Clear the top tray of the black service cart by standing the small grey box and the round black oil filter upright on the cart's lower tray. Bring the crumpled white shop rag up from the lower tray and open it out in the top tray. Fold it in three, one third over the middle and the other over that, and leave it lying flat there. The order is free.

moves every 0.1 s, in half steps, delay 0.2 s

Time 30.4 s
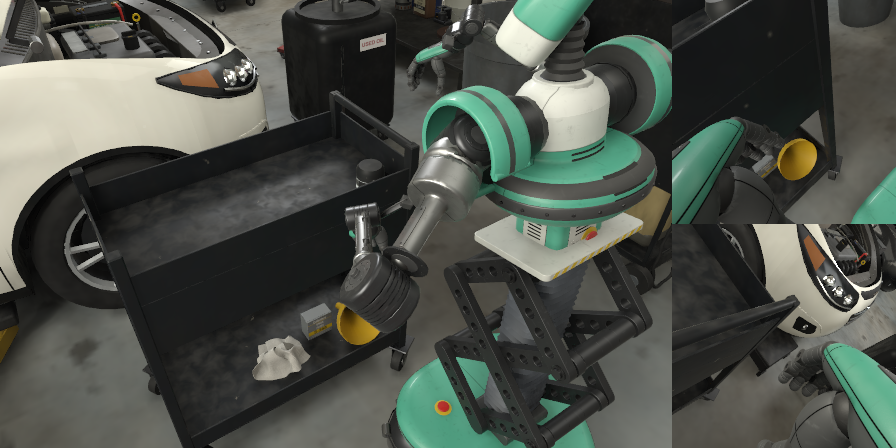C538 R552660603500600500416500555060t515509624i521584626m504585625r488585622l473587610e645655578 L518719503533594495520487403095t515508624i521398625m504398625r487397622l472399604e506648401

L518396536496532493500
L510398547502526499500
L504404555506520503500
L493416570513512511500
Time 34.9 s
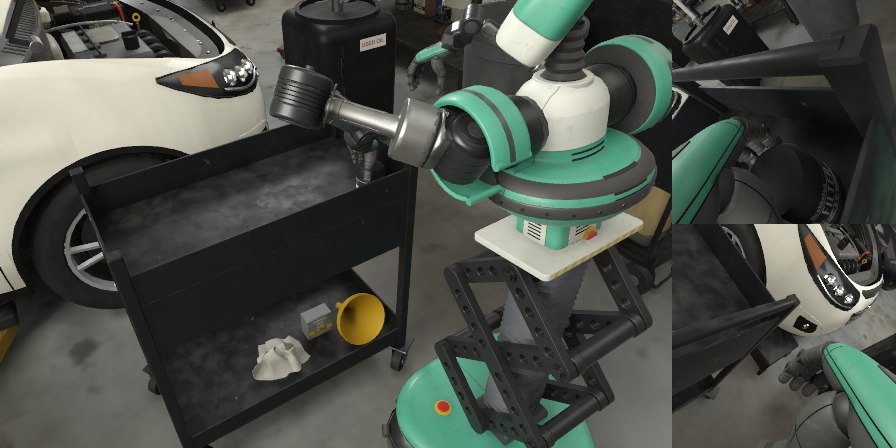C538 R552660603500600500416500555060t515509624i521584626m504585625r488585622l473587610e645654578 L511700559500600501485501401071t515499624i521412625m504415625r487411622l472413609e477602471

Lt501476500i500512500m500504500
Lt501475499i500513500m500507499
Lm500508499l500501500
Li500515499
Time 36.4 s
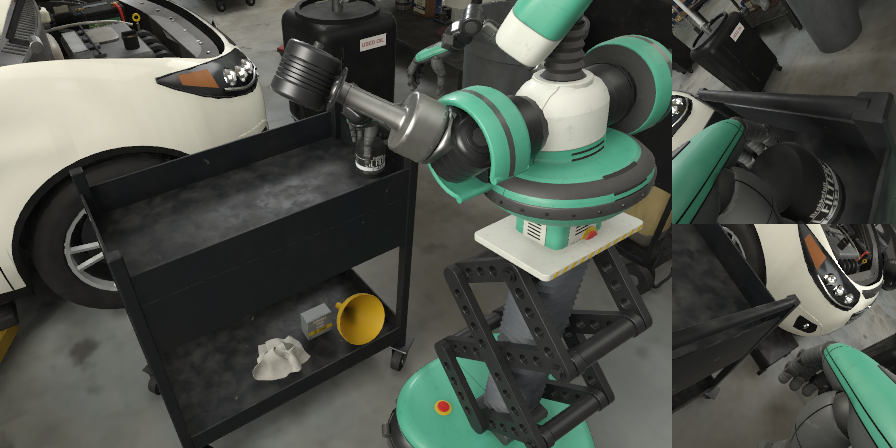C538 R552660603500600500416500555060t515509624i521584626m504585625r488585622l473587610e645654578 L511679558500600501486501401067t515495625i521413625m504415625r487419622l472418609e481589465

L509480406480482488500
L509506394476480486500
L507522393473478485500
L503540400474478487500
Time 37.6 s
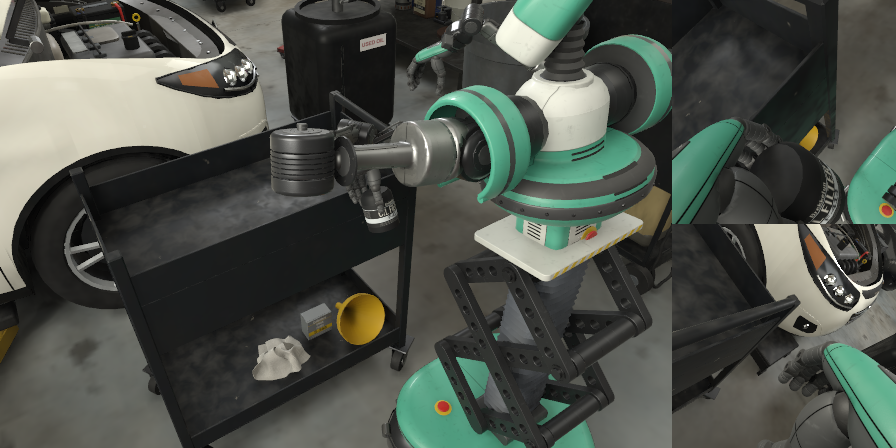C538 R552660603500600500416500555060t515509624i521584626m504585625r488585622l473587610e645654578 L512690512526592471519466408067t515495625i521413625m504414625r487419622l472418609e481607426

L480602468510488506500
L478604473512488509500
L480604477511486512500
L483606482512484516500
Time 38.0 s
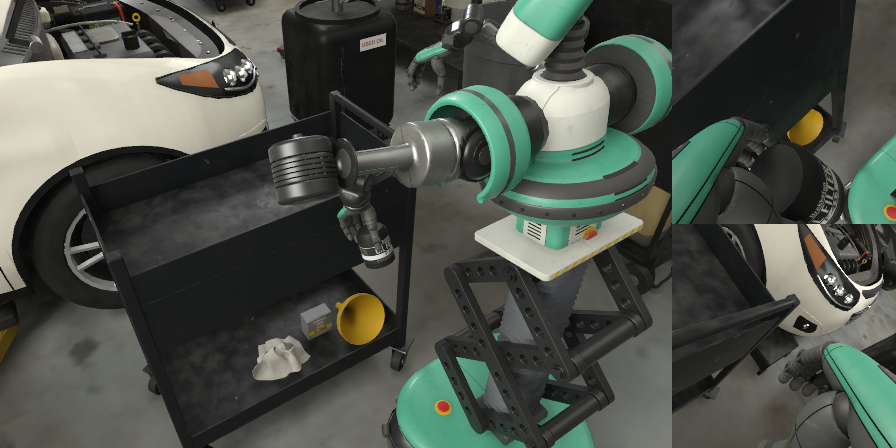C538 R552660603500600500416500555060t515509624i521584626m504585625r488585622l473587610e645654578 L508713502528593477529469410067t515495625i521413625m504414625r487419622l472418609e481611425

L485606485513484518500
L485606490513482520500
L484606493513482520500t503478498i498515499m501508498
L485608494512482521500
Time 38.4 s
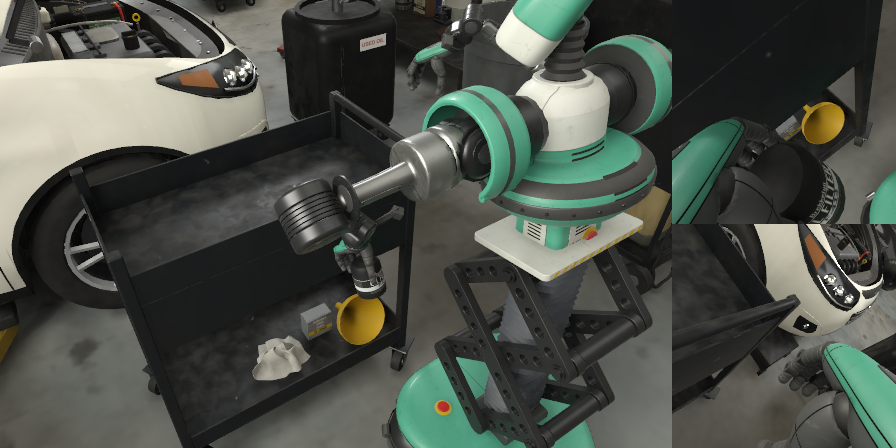C538 R552660603500600500416500555060t515509624i521584626m504585625r488585622l473587610e645654578 L504735498521597487540479411067t515495625i521413625m504414625r487419622l472418609e483630419

L486604496510482522500
L490588499507484521500
L493568499505488518500t500478499m501508499
L493536499
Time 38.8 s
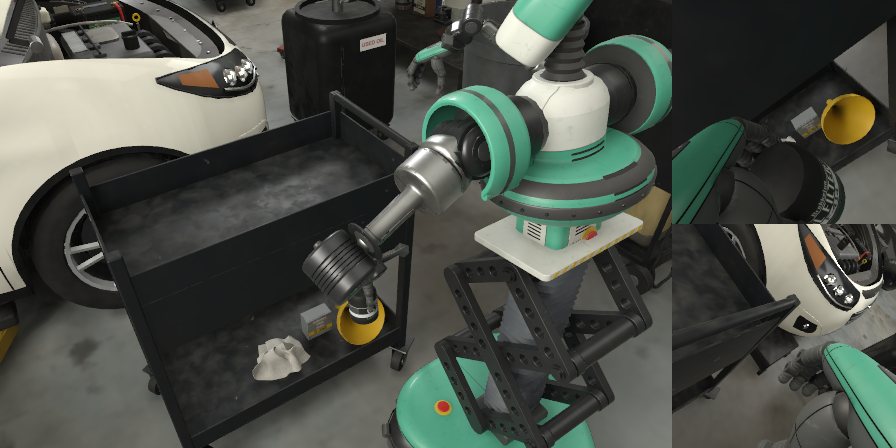C538 R552660603500600500416500555060t515509624i521584626m504585625r488585622l473587610e645654578 L501757497509600496552492415067t517496624i520413625m504415625r487419622l472418609e495653414

L496512500
hold
hold
hold
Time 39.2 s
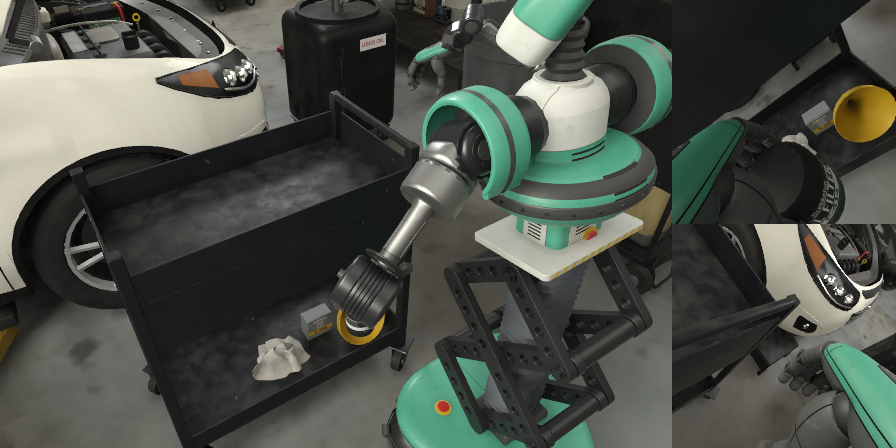C538 R552660603500600500416500555060t515509624i521584626m504585625r488585622l473587610e645654578 L500767497501600499557498418067t517496625i520413625m504415625r487419622l472418609e503662413

Lt499477499
hold
L498496501
hold
hold
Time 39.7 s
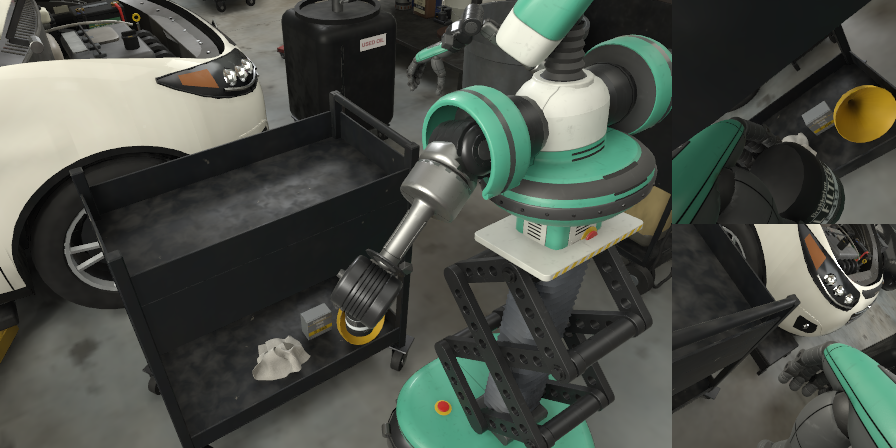C538 R552660603500600500416500555060t515509624i521584626m504585625r488585622l473587610e645654578 L500767497501600499557499418067t516496625i520413625m504415625r487419622l472418609e504662413

hold
R502500499
R500506500e500510500 L501502497
R500518500e496524500 L501512497e511518491
R500530500e495540503 L501526497e519534489
R501540502e492550507 L500536500e519546489
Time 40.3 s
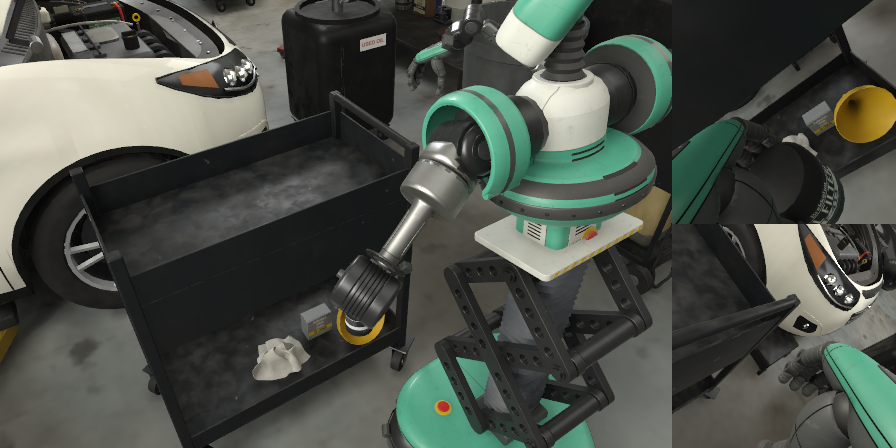C538 R552660603500600500416500555060t515509624i521584626m504585625r488585622l473587610e645655578 L500767497501600499557499418067t515496625i520413625m504415625r487419622l472418609e503663413

R501548502e493560508 L500546500e517552493
R498558501e493564508 L501554497498498501500e520558495
R498558501e495564507 L501554497e520556495
R500550500497500499500e494560510 L499548498e516550496
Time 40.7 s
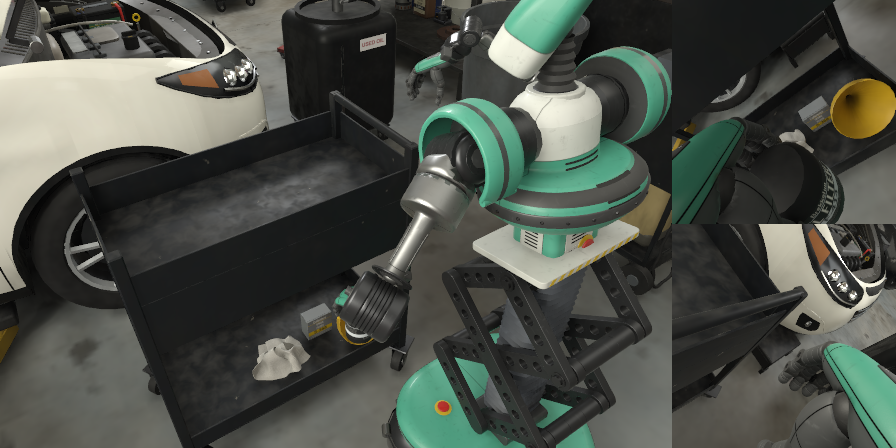C538 R552669603500600500416501555060t515509624i521584626m504585625r488585622l473587610e644665579 L500775496501600499557498418067t515496625i520413625m504415625r487419622l472418609e507671412

R502544499e493556511 L500542500e510546497
R500542500e493556511 L500542500e510544497
R500542500e493556511 L500540500e510544497
R500544500e494556513 L499540498e511544496
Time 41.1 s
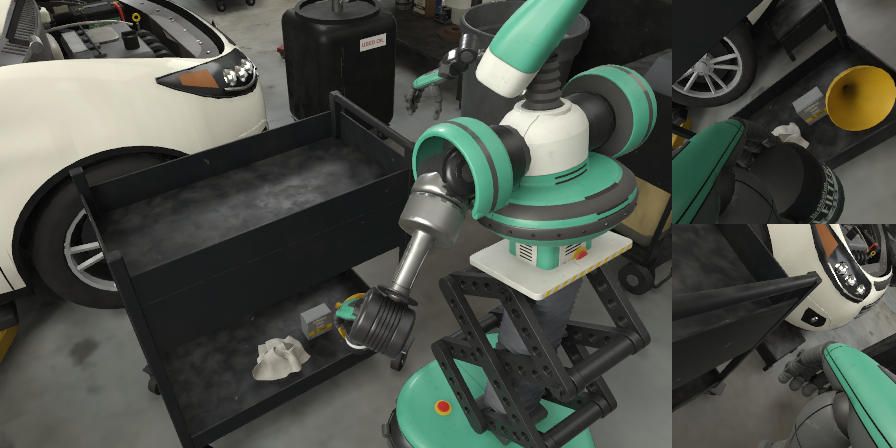C538 R552680603501600498416502555060t515509624i521584626m504585625r488585622l473587610e643677581 L500786496501600498557498418067t515496625i520413625m504415625r487419622l472418609e511682411

R500542500e492556514 L501540497e510542497
R501542502e490556515 L500540500e508542498
R500540500e490558515 L500540500e511544498
R502544499e490560515 L500542500e513546499
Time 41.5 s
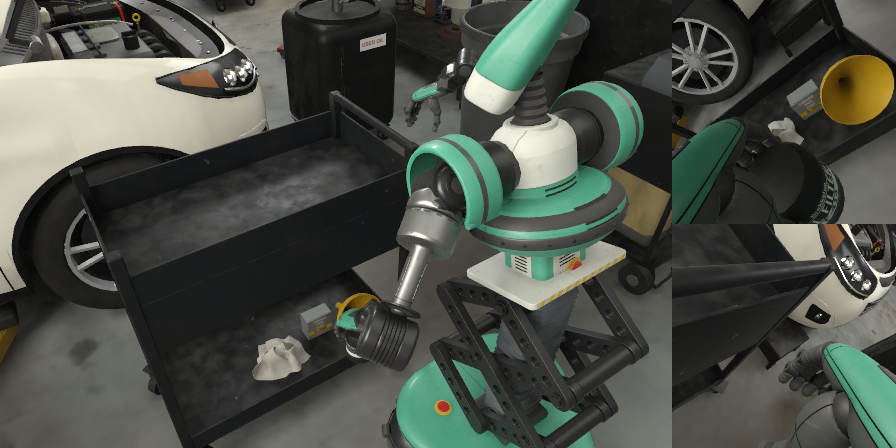C538 R552689603501600498416502555060t515509624i521584626m504585625r488585622l473587610e641689583 L500795496501600498557498418067t515496625i520413625m504415625r487419622l472418609e513691411

R502546499e490560515 L500542500e513546499
R500544500e489560516 L500542500500500500500e513544499
R500542500e487558517 L499542498e513544499
R500538500e485558518 L498538501e513542499
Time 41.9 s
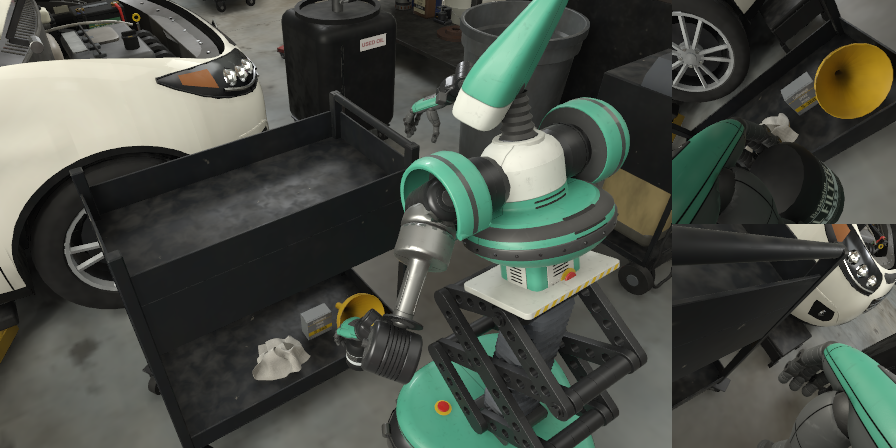C538 R552698603501600498416502555060t515509624i521584626m504585625r488585622l473587610e639701586 L501804496501600498557498418067t515496625i520413625m504415625r487419622l472418609e515700411

R502538499e486558520 L498538501e516542500
R502540499e485558521 L498538501e519542500
R502540499e485560521 L498540501e522544501
R500538500e480558521 L498538501501500502500e524542502
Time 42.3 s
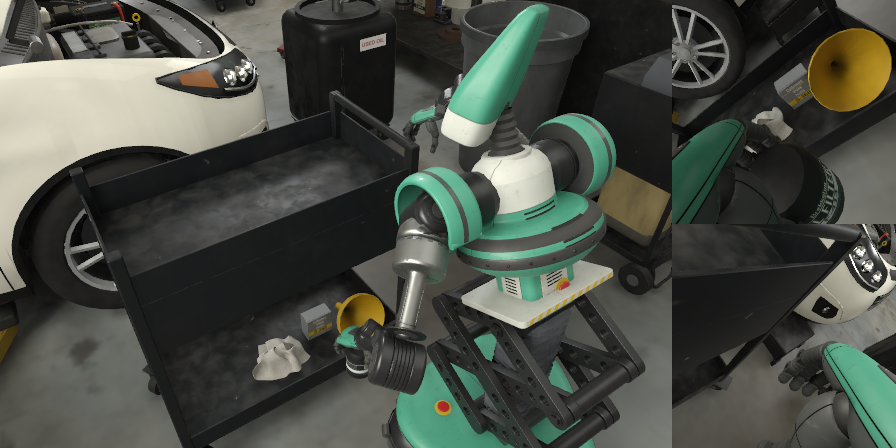C538 R552706603501600499416501555060t515509624i521584626m504585625r488585622l473587610e637713590 L500811496502600498557497418067t515496625i520413625m504415625r487419622l472418609e518709411

R501528497503500501500e477554524 L498530501e526538500
R501518497e477544524 L498520504e523530500
Re485526517 L498508504503500501500e523520500
R502498499 Le520510502
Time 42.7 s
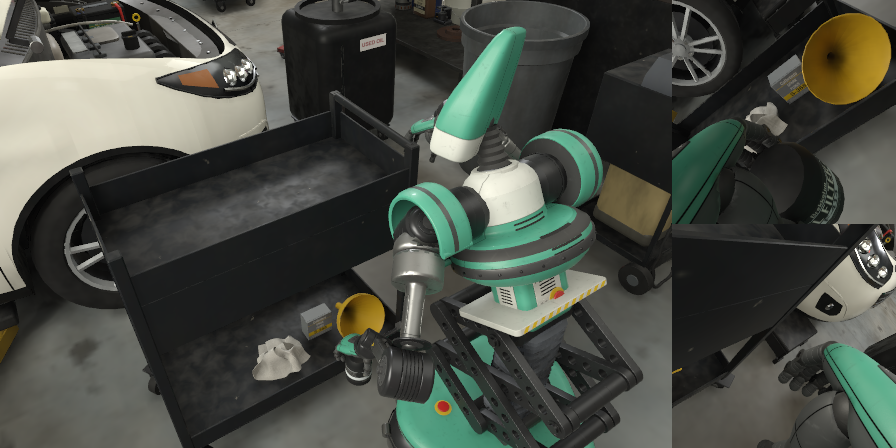C538 R552714603501600499416501555060t515509624i521584626m504585625r488585622l473587610e633724594 L500820496501600498557498418067t515496625i520413625m504415625r487419622l472418609e523718411

L500496500
R502500499500500500500
hold
hold
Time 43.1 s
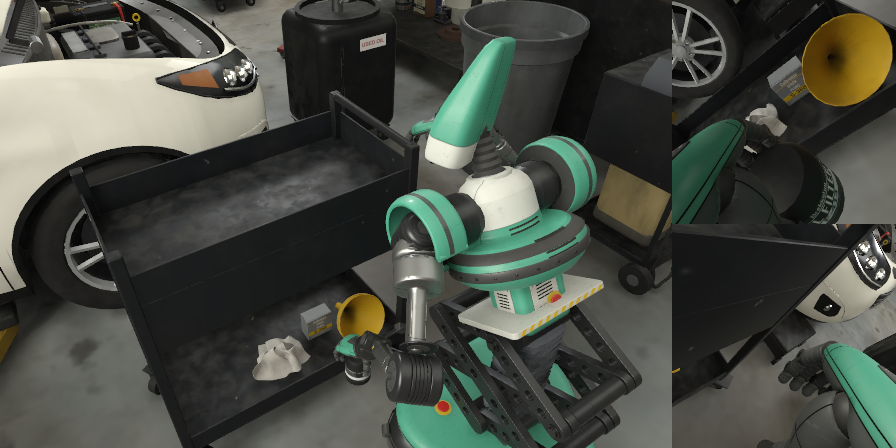C538 R552714603500600500416500555060t515509624i521584626m504585625r488585622l473587610e631727597 L500821497501600500557499418067t515496625i520413625m504415625r487419622l472418609e526720411

L485502521501496502500
L468506544501492502500
L452508566501490502500
L447510576501488502500
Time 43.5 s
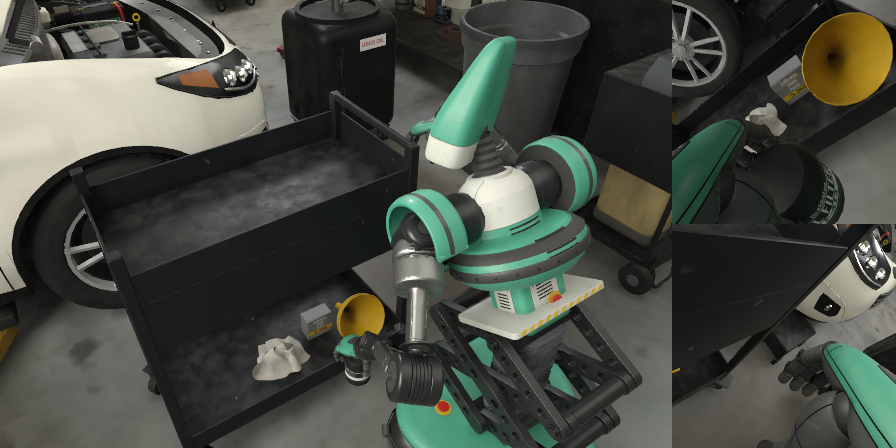C538 R552714603500600500416500555060t515509624i521584626m504585625r488585622l473587610e631727597 L499822498501600500558499418067t515496625i520413625m504415625r487419622l472418609e526722411

L440512585502488503500
L443514586501488502500e468566565
L445520585501488502500e472564572
L449528584503486501500e483564577
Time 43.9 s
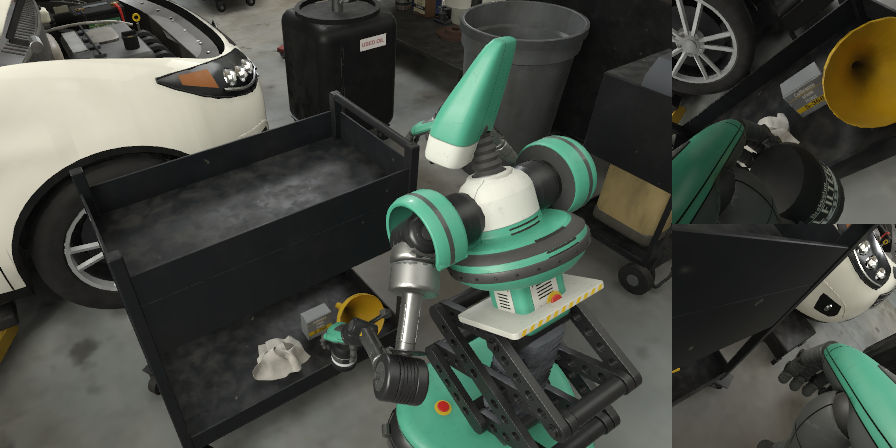C538 R552715603500600500416500555060t515509624i521584626m504585625r488585622l473587610e631727597 L488824513499600501564501423067t515496625i520413625m504415625r487419622l472418609e520734421

L461548577502486499500e497564585
L472566568501488497500e502558586
L484578546499494498500e506544577
L492578524499498498500
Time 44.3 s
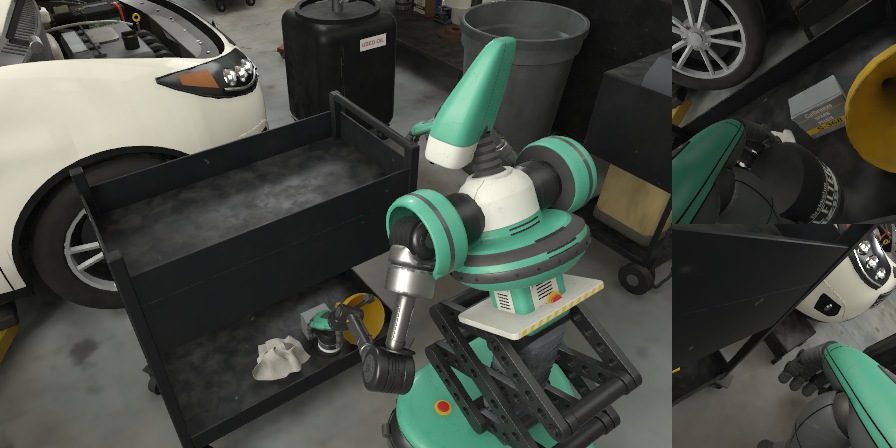C538 R552715603500600500416500555060t515509624i521584626m504585625r488585622l473587610e631727597 L478829528498600501570502429067t515496625i520413625m504415625r487419622l472418609e516747437

L498564508t501478499i500514500
L501546502500500500500
L502532499
L502522499
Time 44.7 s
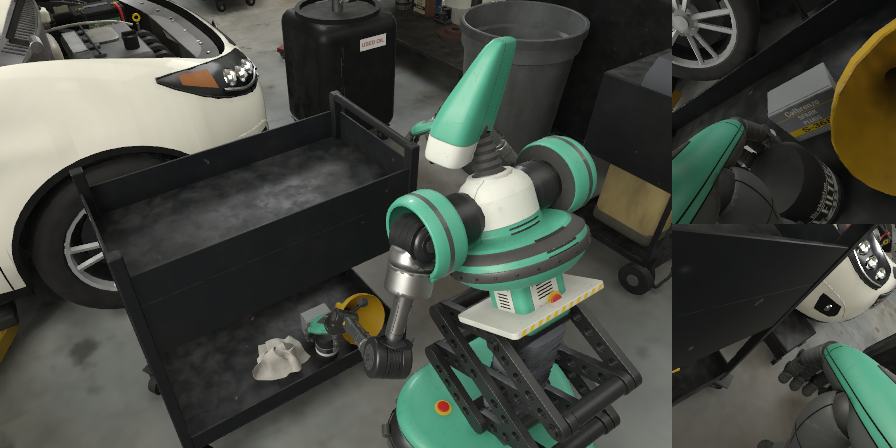C538 R552715603500600500416500555060t515509624i521584626m504585625r488585622l473587610e631727596 L475844536500600500573500432067t515496625i520413625m504415625r487419622l472418609e517754450

L502512499
hold
hold
hold
